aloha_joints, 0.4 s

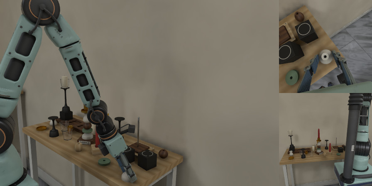R joints 25 17 5 141 21 -4 -23, 422 -141 25, 39 -14 -91, -32 -95 0, 55. Torso joints 245. Base. Camera -158 -708 517, 73 65 -22, 67 -74 3
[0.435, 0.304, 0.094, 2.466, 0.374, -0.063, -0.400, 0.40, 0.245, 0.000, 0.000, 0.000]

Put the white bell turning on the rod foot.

[0.035, 0.125, -0.323, 2.429, 0.261, 0.169, -0.266, 0.33, 0.245, 0.000, 0.000, 0.000]
